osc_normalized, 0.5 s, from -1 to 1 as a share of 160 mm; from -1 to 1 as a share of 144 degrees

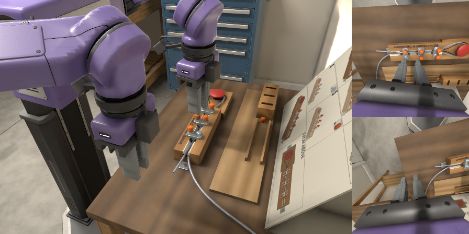R 420 -280 143, 0 0 -100, 0 100 0, 18. L 442 -43 120, 0 0 -100, 19 98 0, 22. Base. Camera 623 -520 472, -36 71 -60, 91 42 -5

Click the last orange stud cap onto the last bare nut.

[0.000, 0.000, 0.000, 0.000, 0.000, 0.000, 0.61, 0.423, 0.357, 0.007, 0.001, 0.002, -0.264, 0.52, 0.000, 0.000, 0.000]
